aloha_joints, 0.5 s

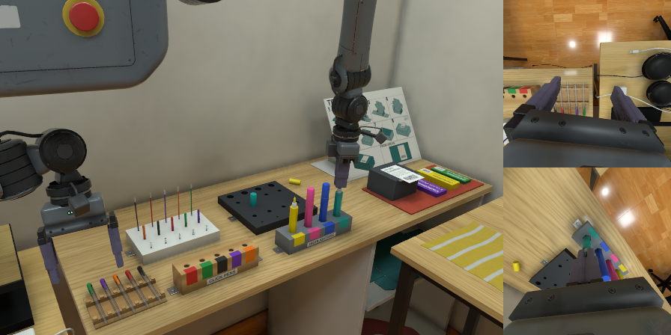R joints -5 103 -67 96 -18 8 24, 147 -657 148, 0 0 -100, -93 36 0, 4. L joints -25 21 -68 127 -10 -101 76, -11 -13 170, -24 -6 -97, 4 100 -7, 94. Torso joints 584. Base. Camera -661 -22 624, 83 -38 -40, -41 -91 2
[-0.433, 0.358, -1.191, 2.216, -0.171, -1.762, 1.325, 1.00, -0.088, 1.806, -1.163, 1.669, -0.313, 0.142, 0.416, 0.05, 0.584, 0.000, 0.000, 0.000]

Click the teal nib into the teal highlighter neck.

[-0.434, 0.359, -1.190, 2.217, -0.171, -1.762, 1.324, 1.00, -0.090, 1.788, -1.159, 1.654, -0.316, 0.138, 0.409, 0.00, 0.584, 0.000, 0.000, 0.000]
